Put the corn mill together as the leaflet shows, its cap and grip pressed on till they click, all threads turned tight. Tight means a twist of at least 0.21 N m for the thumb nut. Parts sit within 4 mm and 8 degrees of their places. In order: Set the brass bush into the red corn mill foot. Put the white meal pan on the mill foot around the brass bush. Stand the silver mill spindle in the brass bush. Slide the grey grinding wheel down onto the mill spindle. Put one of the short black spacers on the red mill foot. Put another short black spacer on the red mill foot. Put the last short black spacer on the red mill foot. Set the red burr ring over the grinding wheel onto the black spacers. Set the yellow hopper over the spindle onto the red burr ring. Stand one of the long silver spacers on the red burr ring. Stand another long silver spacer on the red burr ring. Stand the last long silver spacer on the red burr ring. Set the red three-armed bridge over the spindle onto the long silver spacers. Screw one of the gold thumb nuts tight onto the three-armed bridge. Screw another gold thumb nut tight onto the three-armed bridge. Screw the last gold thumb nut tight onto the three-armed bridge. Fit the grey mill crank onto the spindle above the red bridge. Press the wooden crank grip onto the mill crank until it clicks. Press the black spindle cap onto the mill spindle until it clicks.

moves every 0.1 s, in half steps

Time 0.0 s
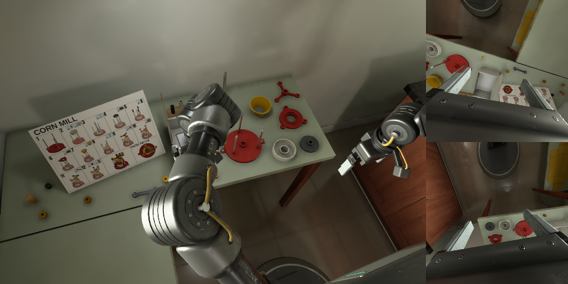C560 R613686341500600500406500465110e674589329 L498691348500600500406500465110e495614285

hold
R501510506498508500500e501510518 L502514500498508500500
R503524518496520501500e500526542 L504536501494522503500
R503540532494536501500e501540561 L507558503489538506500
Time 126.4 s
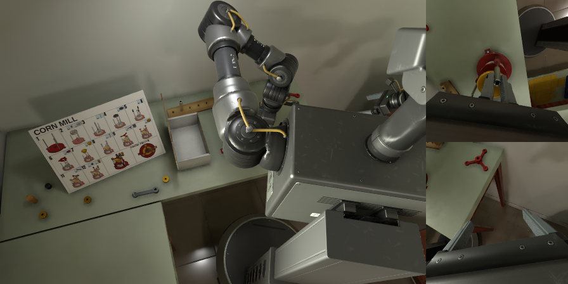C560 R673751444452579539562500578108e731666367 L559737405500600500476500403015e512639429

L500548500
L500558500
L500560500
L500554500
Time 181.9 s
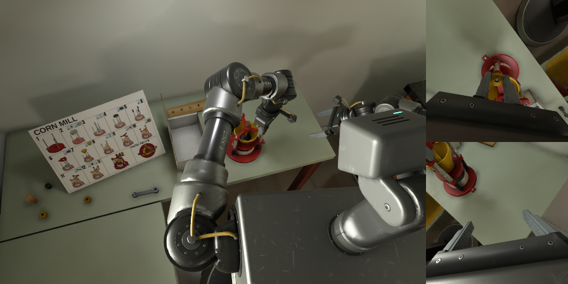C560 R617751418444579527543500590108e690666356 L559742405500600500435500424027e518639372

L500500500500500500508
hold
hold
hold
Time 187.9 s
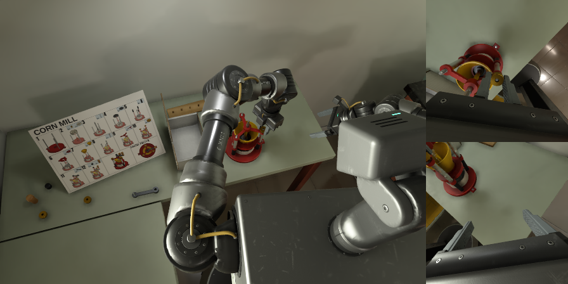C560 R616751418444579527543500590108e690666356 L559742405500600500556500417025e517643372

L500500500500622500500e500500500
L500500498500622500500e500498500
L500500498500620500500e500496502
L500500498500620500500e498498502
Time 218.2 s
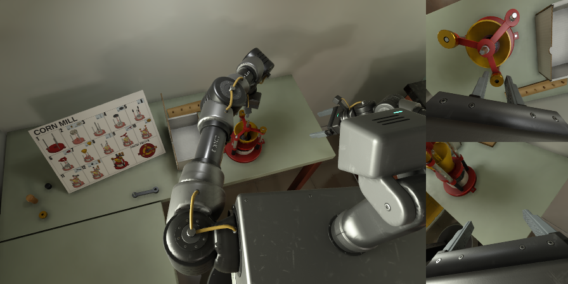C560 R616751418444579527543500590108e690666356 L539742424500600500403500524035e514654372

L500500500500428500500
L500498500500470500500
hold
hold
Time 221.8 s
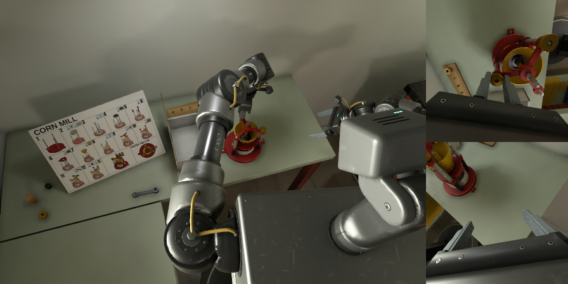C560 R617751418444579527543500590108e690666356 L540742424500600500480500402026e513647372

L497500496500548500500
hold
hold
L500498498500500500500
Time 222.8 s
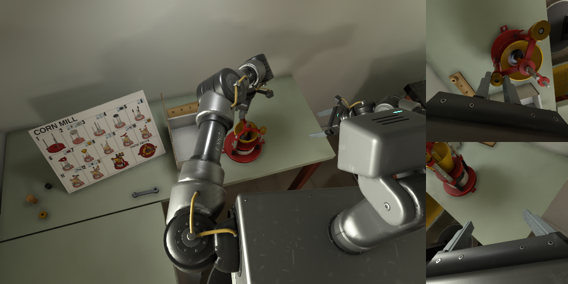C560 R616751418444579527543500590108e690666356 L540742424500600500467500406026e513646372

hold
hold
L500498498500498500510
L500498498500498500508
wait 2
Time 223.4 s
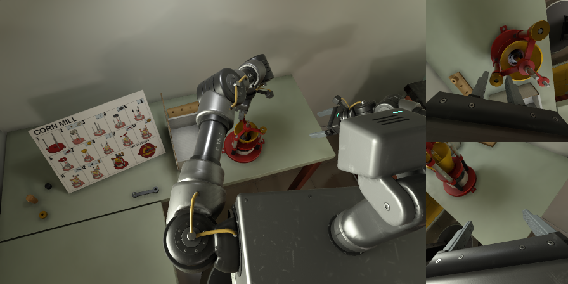C560 R616751418444579527543500590108e690666356 L540742424500600500467500406036e513646372

L498500500500484500500
L498500500500444500500e500524500
L496502501500404500500
L496502499500384500500
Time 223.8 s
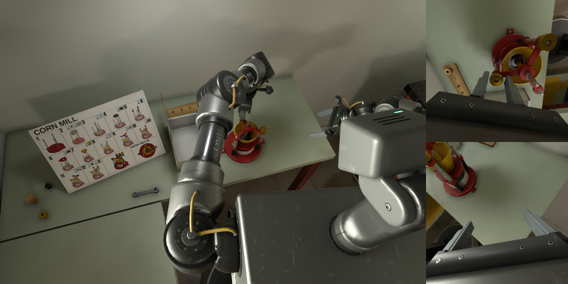C560 R617751418444579527543500590108e690666356 L540742424501600500498500400034e513649372

L498502498500382500500
L500500498500382500500
L500500498498382500500
L500500500498380500500e512506498
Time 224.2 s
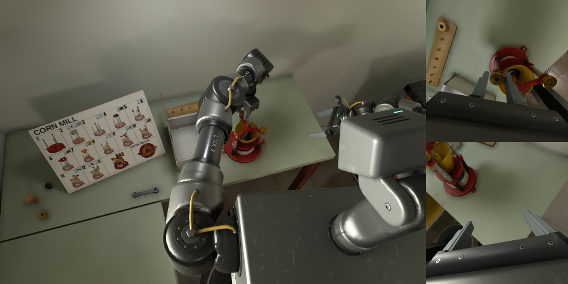C560 R616751418444579527543500590108e690666356 L539742424500600500569500428034e513653372

L502500500500382500500
L500498500500382502500e500498498
L500500500500382500500
L498500500500382500500e500500498
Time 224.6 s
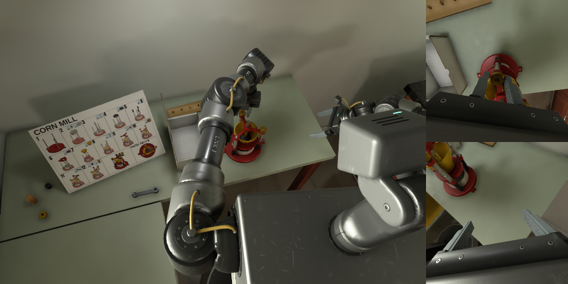C560 R616751418444579527543500590108e690666356 L540742424500600500599500488034e515654372

L498500498500382500500e496498501
L500498500500382500500e496494501
L500500498500382500500
L500500500500382500500e500500500
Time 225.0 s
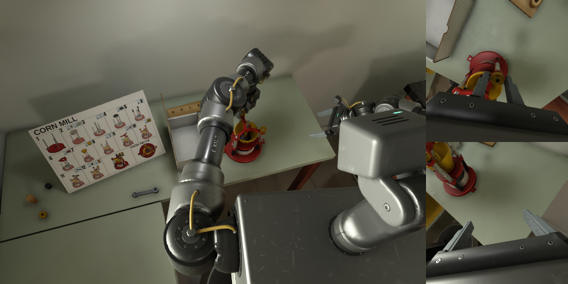C560 R616751418444579527543500590108e690666356 L539742424500600500579500561034e514654372

L498500498500380500500
L498498500500380500500e500498502
L500500498500380500500e500500500
L500500500500382500500e502496502
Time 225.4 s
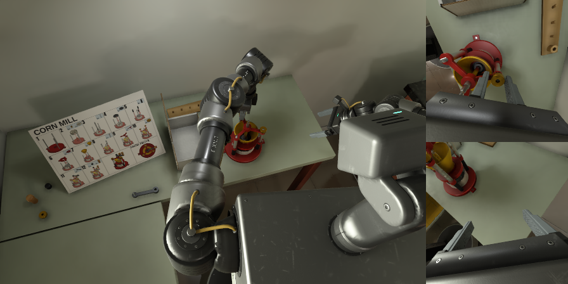C560 R616751418444579527543500590108e690666356 L539742424500600500502500600034e514654372

L500500500500382500500e502498500
L500500500500382500500e502498500
L500500500500382500500e500498500
L500500498500382500500
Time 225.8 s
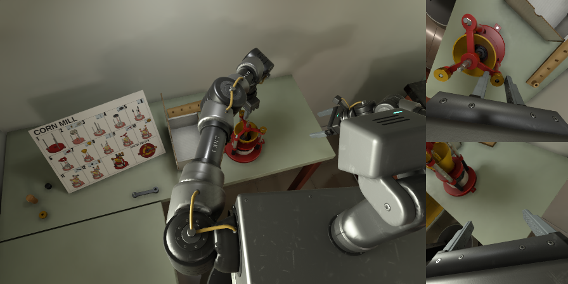C560 R616751418444579527543500590108e690666356 L539742424500600500431500572034e514654372

L500500498500380500500e500500500
L500500498500380500500
L498498500500394500500e500498500
L500500500500432500500
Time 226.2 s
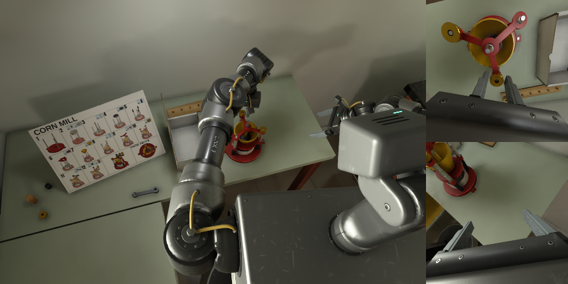C560 R616751418444579527543500590108e690666356 L539742424500600500400500504034e515654371

L498498500500472500500
hold
L500500500
hold
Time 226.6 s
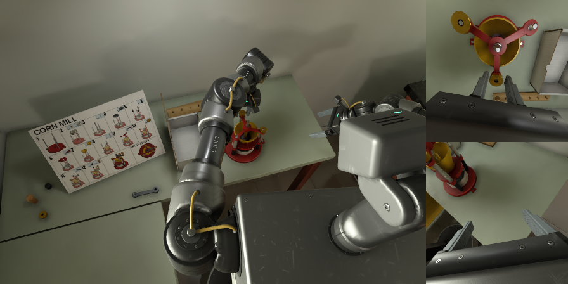C560 R616751418444579527543500590108e690666356 L539742424500600500400500492034e514654372

hold
L500500498500500500481
hold
hold
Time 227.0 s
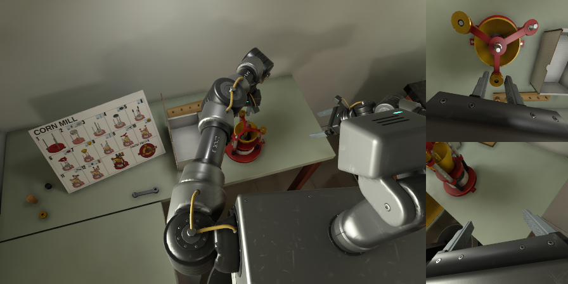C560 R617751418444579527543500590108e690666356 L539742424500600500400500492034e514654372

hold
L498500500500502500500
L498498500500532500500
L498498500500574500500
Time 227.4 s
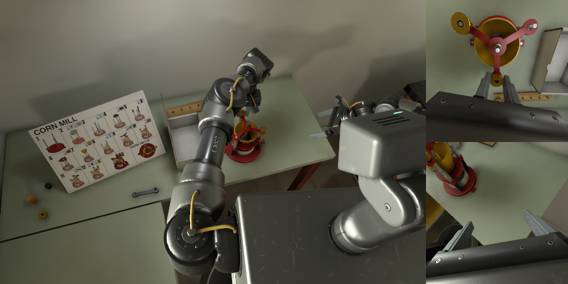C560 R617751418444579527543500590108e690666356 L540742424500600500400500498026e514654372

L498498500500606500500
L500498500500616500500
L500498500500616500500e492468501
L500498500500618500500
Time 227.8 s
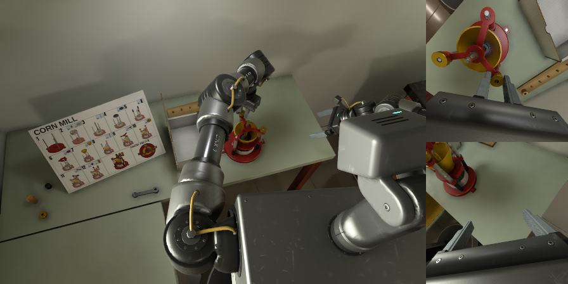C560 R616751418444579527543500590108e690666356 L539742424500600500423500564026e513650372

L500498500500620500500e498482502
L502498500500618500500
L502498498500618500500e498502500
L502498498500618500500
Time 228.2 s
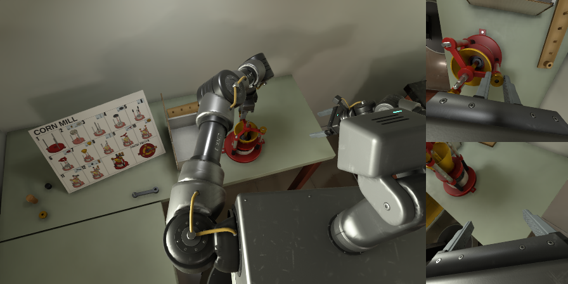C560 R616751418444579527543500590108e690666356 L539742424500600500492500600026e513648372

L502498498500616500500e498506498
L501498496500618500500
L501498496500618500500e498502502
L501498496500620500500e498500502
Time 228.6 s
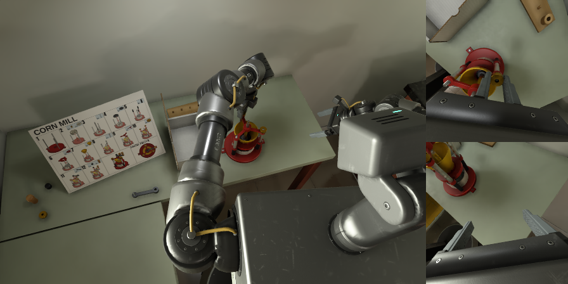C560 R617751418444579527543500590108e690666356 L539742424500600500564500577025e513647372

L499500496500618500500e500504502
L499500496500618500500e500502502
L499500496500618500500e500502502
L499500496500618500500e498500502
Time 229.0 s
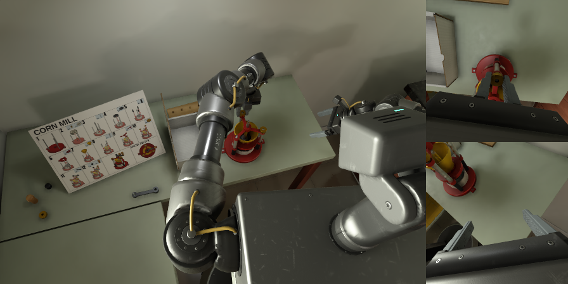C560 R617751418444579527543500590108e690666356 L540742424500600500600500509025e513648372

L499500496500618500500e498498502
L499500496500618502500e500500500
L499500496500618502500e500502498
L497500496500620502500e500502502
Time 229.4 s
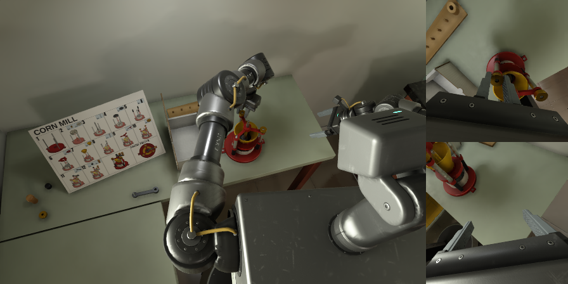C560 R617751418444579527543500590108e690666356 L540742424500600500583500444025e513648372

L497500496500620502500e500502500
L497500496500616502500
L497500496500616502500e500498500
L497500496500616502500e500498500
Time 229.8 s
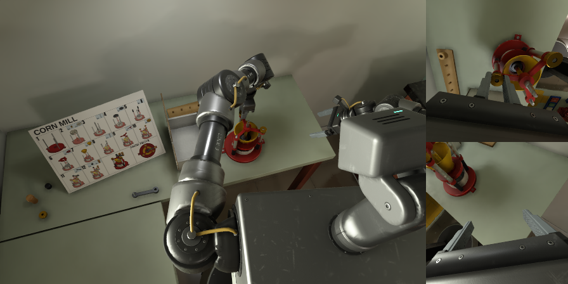C560 R617751418444579527543500590108e690666356 L540742424500600500519500402025e513647372

L497500496500588502500
L497498496500544500500
hold
hold
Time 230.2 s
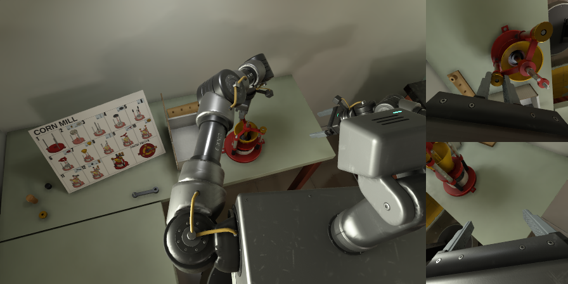C560 R617751418444579527543500590108e690666356 L540742424500600500470500404025e513647372

L497498496500500500510
hold
hold
hold
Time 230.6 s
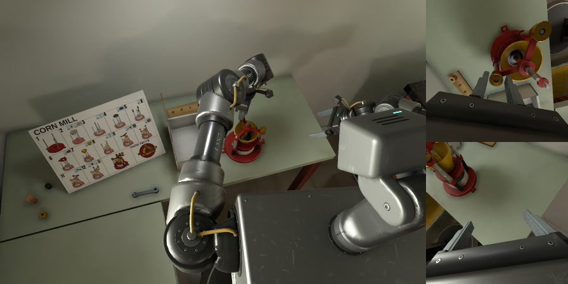C560 R616751418444579527543500590108e690666356 L540742424500600500470500405035e512647373

L498500500500496500500
L500502502500466500500
L500502502500426502500
L500500500500394500500
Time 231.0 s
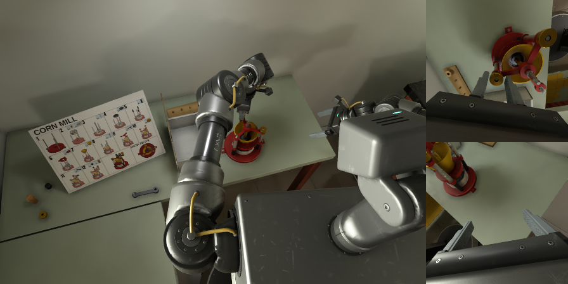C560 R616751418444579527543500590108e690666356 L539743424500600500491500400035e513648372

L500498498500384500500
L498498498500380500500
L500500498500382500500
L500500500500382500500
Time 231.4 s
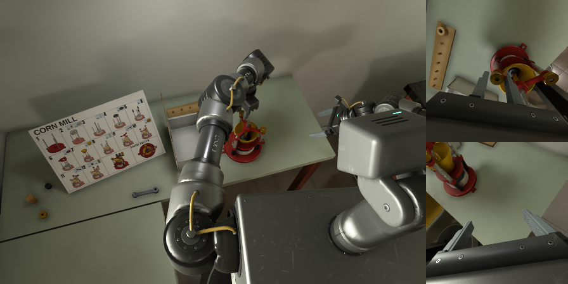C560 R616751418444579527543500590108e690666356 L539742424500600500563500423035e513653372

L500502500500380500500e506510497
L500500500500380500500e504502499
L500500500500382500500e500498500
L500500500500382500500e500500498
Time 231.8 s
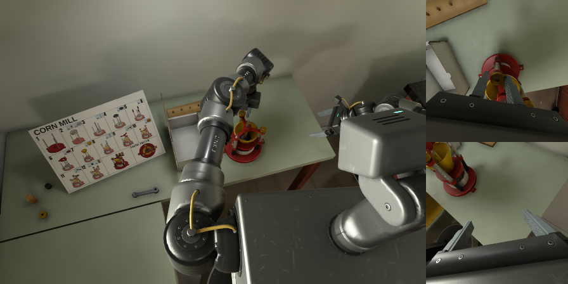C560 R617751418444579527543500590108e690666356 L539742424500600500600500490035e514654372

L500500500500380500500
L500500500500382500500e502500500
L500500498500380500500e496498501
L498498498500382500500e496496503
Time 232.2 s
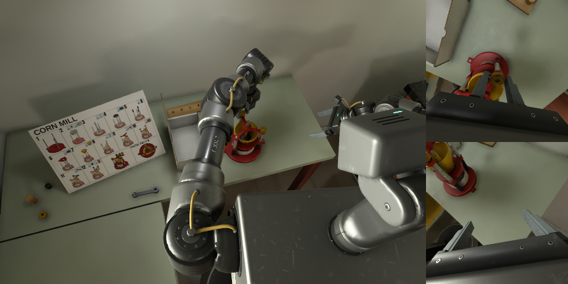C560 R617751418444579527543500590108e690666356 L540742424500600500577500564035e514654372

L498498498500380500500e498500502
L498500500500380500500e502500500
L500500500500382500500e502500502
L502500500500380500500e502500500
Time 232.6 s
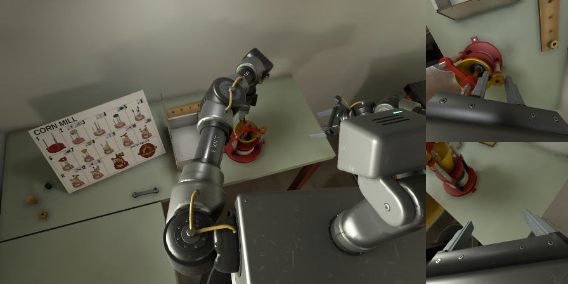C560 R616751418444579527543500590108e690666356 L539742424500600500510500600035e514654372

L500500500500380500500e502498500
L500500500500380500500
L498498498500382500500e500500502
L500500498500380500500e498500498
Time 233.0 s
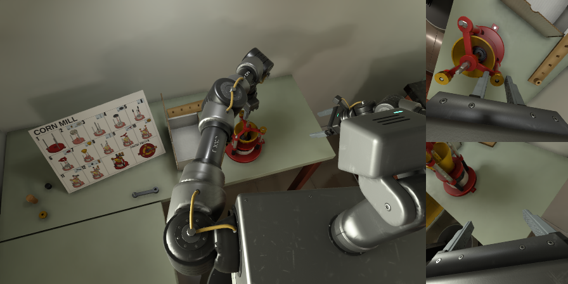C560 R616751418444579527543500590108e690666356 L539742424500600500436500577035e515655371

L500498500500382500500e496494499
L500500500500380500500
L500500500500382500500e500500498
L500502498500412500500
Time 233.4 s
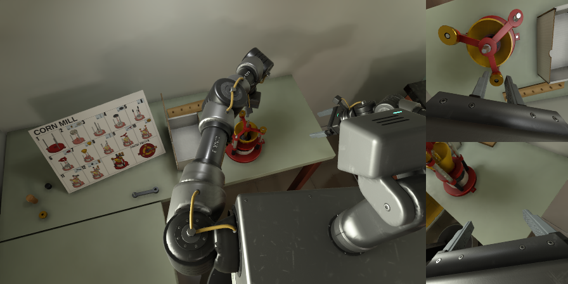C560 R616751418444579527543500590108e690666356 L539742424500600500400500509035e515655371

L498498500500454500500
L498500498
hold
hold
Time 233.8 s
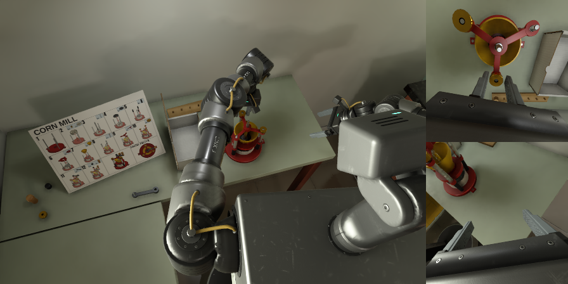C560 R616751418444579527543500590108e690666356 L539742424500600500401500489035e514654372

L500500500500502500481
hold
hold
hold
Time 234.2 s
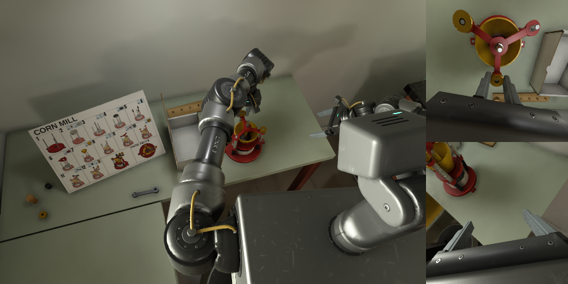C560 R617751418444579527543500590108e690666356 L540742424500600500401500489027e514654372

L498498500500512500500
L498498500500552500500
L498498500500592500500
L500498500500614500500
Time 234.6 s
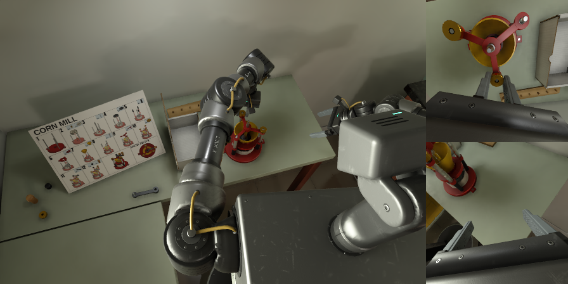C560 R617751418444579527543500590108e690666356 L539742424500600500402500518027e514653372

L500498500500620500500
L500498500500618500500
L500498500500618500500
L500498500500618500500e498484498
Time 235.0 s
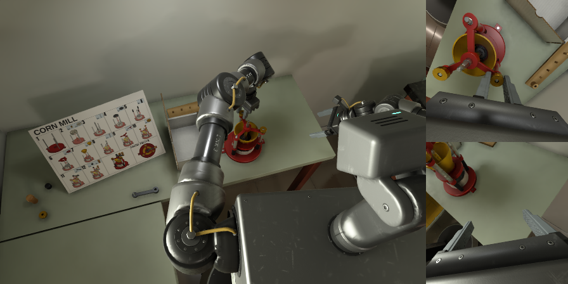C560 R616751418444579527543500590108e690666356 L539743424500600500436500577027e513649372

L500498498500620500500e498494500
L502498498500618500500
L502498498500618500500e500500500
L502498498500620500500
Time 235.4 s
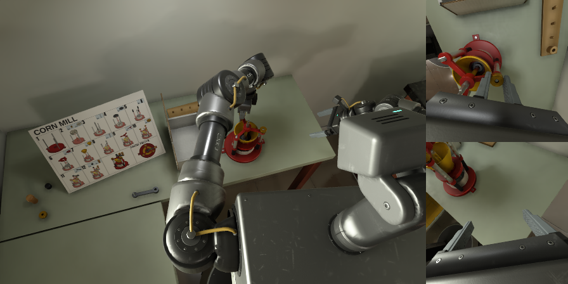C560 R616751418444579527543500590108e690666356 L539743424500600500519500598027e513648372

L501498496500620500500e496502499
L501498496500620500500e498502500
L501498496500618500500e498504500
L501498496500618500500e500502500
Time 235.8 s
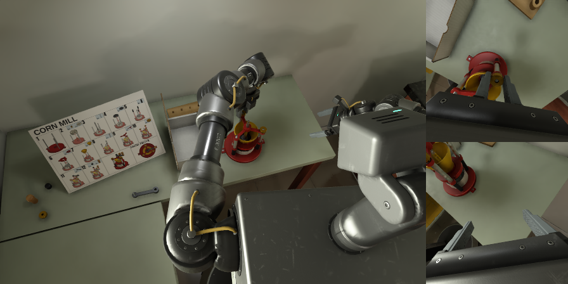C560 R616751418444579527543500590108e690666356 L539743424500600500583500555027e513648372

L501498496500618500500e500502500
L499500494500620500500
L499500494500620500500e496496503
L499500494500620500500e498500502
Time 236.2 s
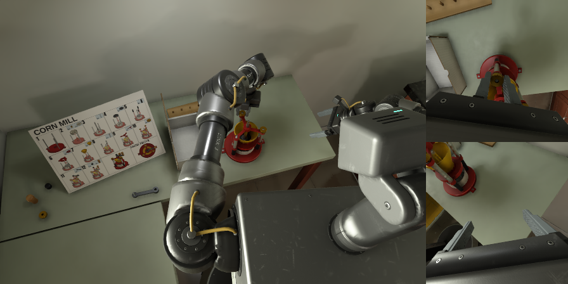C560 R617751418444579527543500590108e690666356 L540743425500600501598500480027e513648372

L499500494498620502500e504506497
L497498494498620502500e504502499
L497498494500620502500e498502502
L497498494500618502500e496500501
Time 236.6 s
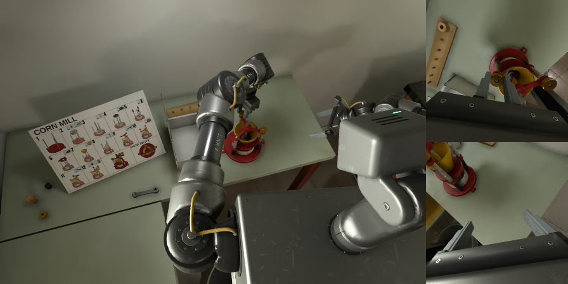C560 R617751418444579527543500590108e690666356 L540743424500600500562500422027e513648372

L497498496500620502500
L495498497500620502500e500496498
L495498497500606502500
L495498497500566502500
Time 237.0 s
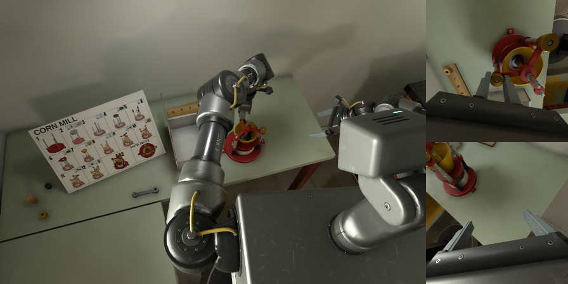C560 R617751418444579527543500590108e690666356 L540743424500600500480500402027e513648372

L496498499500526500500
hold
hold
L500500498500500500500
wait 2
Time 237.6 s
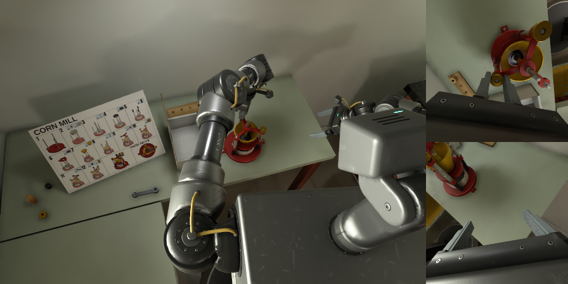C560 R617751418444579527543500590108e690666356 L540743424500600500468500405027e513647372

hold
hold
L500500500500500500500
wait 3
L500500500500500500510
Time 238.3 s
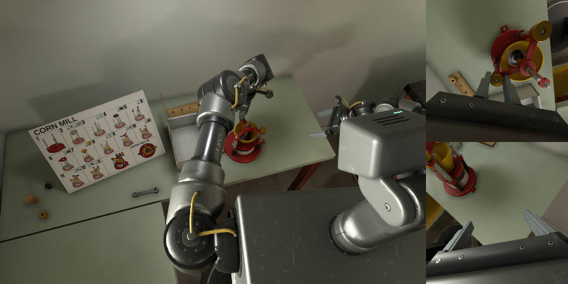C560 R616751418444579527543500590108e690666356 L540743424500600500468500405027e513647372

L500500500500500500508
hold
hold
L498498498500482500500
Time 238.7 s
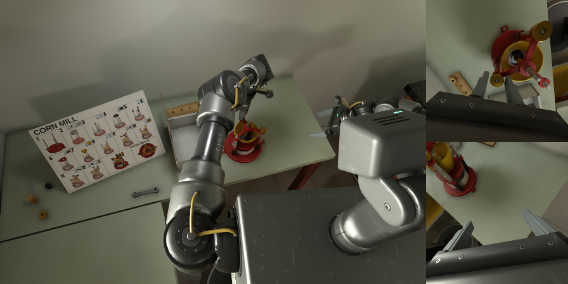C560 R616751418444579527543500590108e690666356 L540743424500600500468500405035e513647372

L498498498500440502500
L496498499500402502500
L498500498500384500500
L496500501500380500500
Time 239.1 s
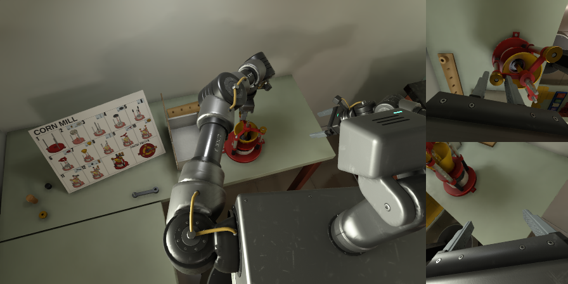C560 R616751418444579527543500590108e690666356 L540742424500600500520500402035e513650372

L498500500500382500500
L500500500500382500500
L500500498500380500500e504512497
L500500498500382500500
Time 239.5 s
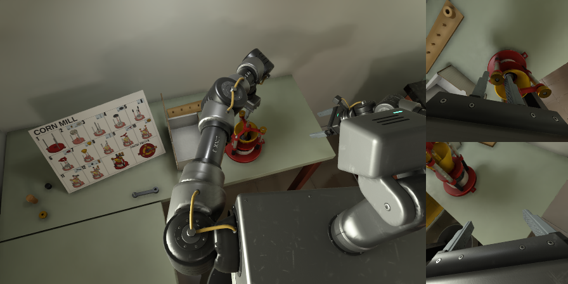C560 R616751418444579527543500590108e690666356 L539743424500600500584500445035e515654371

L500500498500382500500e496500501
L500500498500380500500
L500498500500380500500e496494501
L500500500500380500500
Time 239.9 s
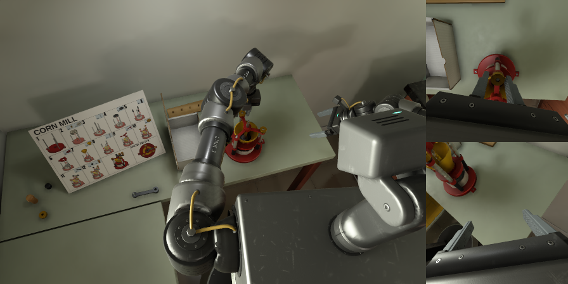C560 R616751418444579527543500590108e690666356 L539743424500600500598500521035e514655371

L500500500500380500500e498496500
L500500498500380500500e496498501
L498498500500380502500
L498500500500382500500e500500500
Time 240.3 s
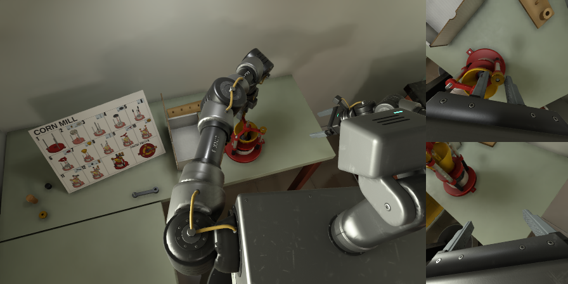C560 R616751418444579527543500590108e690666356 L539742424500600500554500584035e515654371

L500502498500380500500e498498500
L500498500500380500500
L500498500500382500500e502498500
L500500498500380500500
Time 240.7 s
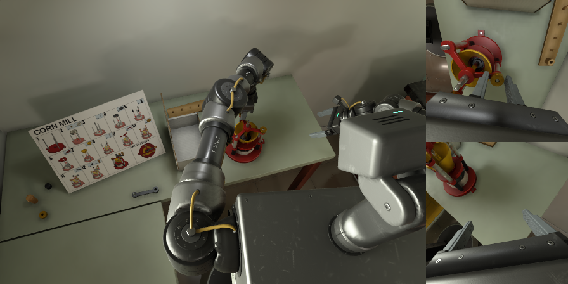C560 R616751418444579527543500590108e690666356 L539743424500600500478500598035e515655371

L500500500500382500500e494494499
L498500498500380500500
L498498500500382500500e498496500
L500500498500380500500
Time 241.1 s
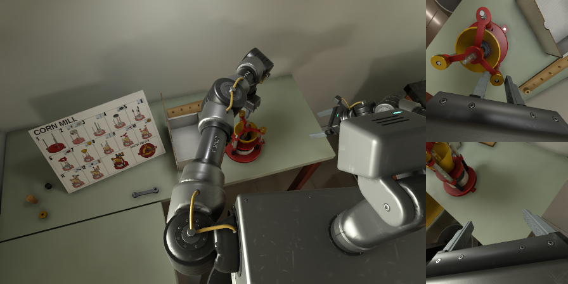C560 R616751418444579527543500590108e690666356 L539743424500600500415500553035e515654371

L500500500500380500500e502500498
L500502498500396500500
L500498500500438500500
hold
